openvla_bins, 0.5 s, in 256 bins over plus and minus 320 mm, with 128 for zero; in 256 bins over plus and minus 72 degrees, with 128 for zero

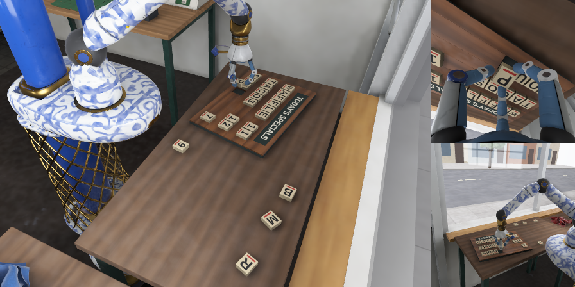R 88 -238 1277, 1 80 60, 58 -49 65, 41, tips 0 -26 145, 27 13 146, -27 13 146. Base. Camera 777, 0 -72 -69

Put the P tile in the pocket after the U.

128 134 134 130 129 129 48 128 128 128 128 128 128 128 128 128 128 128 128
